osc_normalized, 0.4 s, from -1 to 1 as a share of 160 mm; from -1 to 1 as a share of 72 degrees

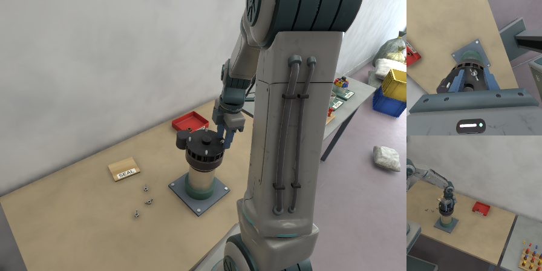R 347 -282 1040, 0 0 -100, -88 47 0, 42. Base. Camera 65 210 1529, 45 -61 -65, -75 -66 10

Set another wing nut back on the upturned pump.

[-0.001, -0.001, 0.075, 0.000, 0.000, -0.031, 0.24, 0.000, 0.000, 0.000]
